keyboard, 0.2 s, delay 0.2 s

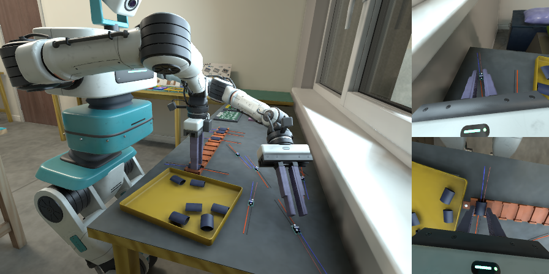R -21 350 698, 0 100 0, 28 0 96, 36. L 223 333 433, 6 64 -77, -100 0 -8, 17. Base. Camera 378, 1 34 94, 100 -3 0

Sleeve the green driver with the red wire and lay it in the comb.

R> a2 r8 s22 e1 L> d1 w1 q1 z5
